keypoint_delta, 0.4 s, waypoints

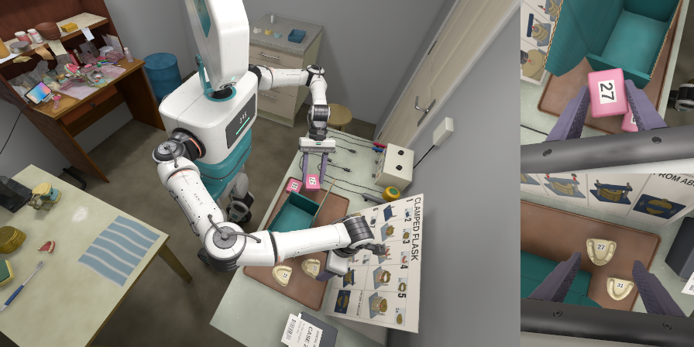R 226 760 225, -5 100 2, -34 0 -94, 82. L 232 741 544, -1 84 -55, -100 1 2, 56. Base. Camera 881, 2 79 61, 100 -3 0

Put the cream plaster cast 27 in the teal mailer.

R506543515501500499500499499 L434480438547500484532500527 B500500500
